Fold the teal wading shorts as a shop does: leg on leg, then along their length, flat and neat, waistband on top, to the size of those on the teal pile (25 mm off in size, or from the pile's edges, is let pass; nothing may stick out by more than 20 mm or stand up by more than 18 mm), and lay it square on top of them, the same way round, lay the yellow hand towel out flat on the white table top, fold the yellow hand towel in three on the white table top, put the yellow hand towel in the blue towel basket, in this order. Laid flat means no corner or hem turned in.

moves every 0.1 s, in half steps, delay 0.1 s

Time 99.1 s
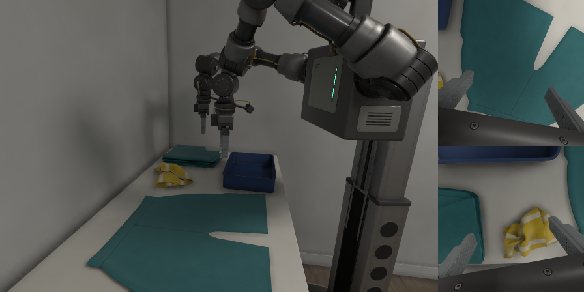C516 R484565556500600500505500400110e526474595 L507562464500600500505500400110e526446423

hold
B500500503
B501500512
B503500525
R499500496 L499500496 B505500537
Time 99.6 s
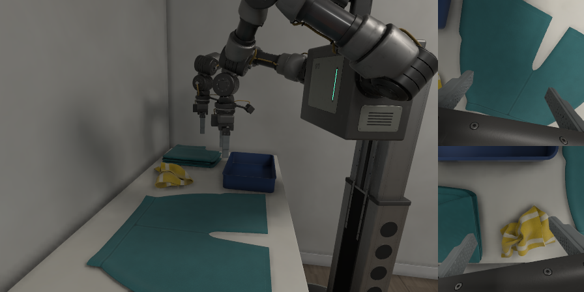C516 R483565553500600500507500400110e524474594 L507562461500600500507500400110e527446422

B506500548
R497500492 B507500558
L501500496 B508500566
B509501572
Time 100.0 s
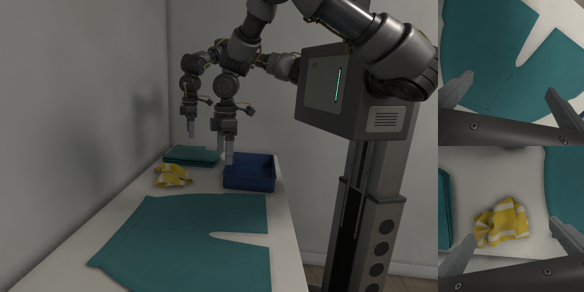C516 R469565530500600500522500402110e507474579 L508562444500600500522500402110e533446409

B509501576
R499498498 B509501578
B510501578
L502500499 B510501576
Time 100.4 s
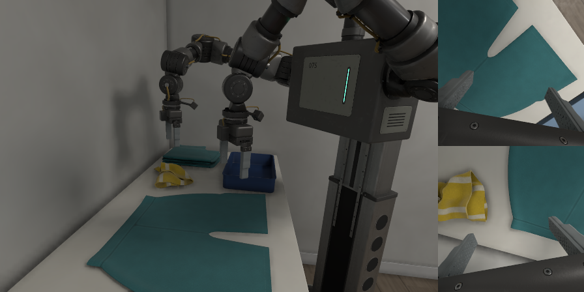C516 R458565499500600500541500409110e483474550 L513562421500600500541500409110e546446391

B509501573
B508501566
B507501560
R501500504 B506500550
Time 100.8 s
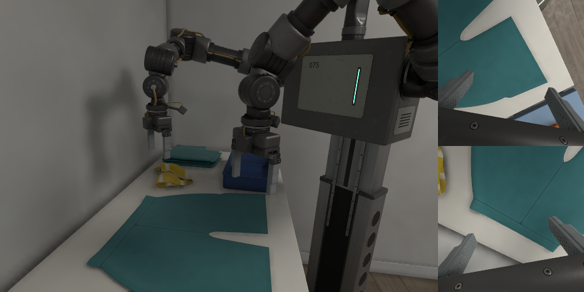C516 R453565458500600500562500421110e466473518 L525562396500600500561500421110e562446376

B505500539
B504500528
R499500504 B502500517
R500500506 L498500505
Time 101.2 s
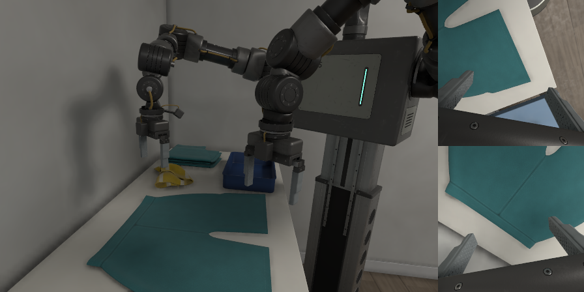C516 R454565440500600500570500428110e460474498 L532562386500600500570500428110e572446369

hold
L499498504
hold
hold
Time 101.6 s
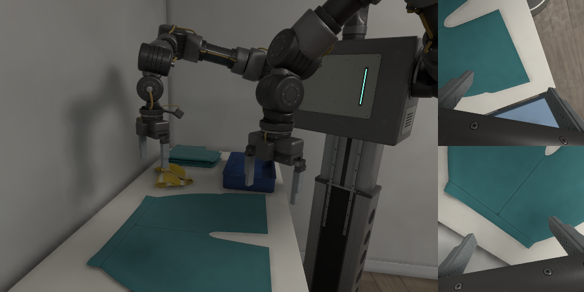C516 R454565441500600500570500428110e459474497 L532562387500600500570500428110e573446369

hold
hold
hold
R497500499501494502460 L500500500500494500460
